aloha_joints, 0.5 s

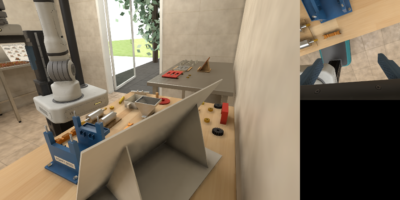R joints 41 -2 113 0 70 -41, 347 -252 1153, 0 0 -100, 0 -100 0, 110. Torso joints 498. Base. Camera 966 -344 1245, -59 70 -39, 77 64 -2
[0.720, -0.039, 1.964, 0.000, 1.217, -0.720, 1.00, 0.498, 0.000, 0.000, 0.000]

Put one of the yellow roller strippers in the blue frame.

[0.610, -0.063, 2.019, 0.000, 1.186, -0.610, 1.00, 0.498, -0.001, 0.000, 0.000]
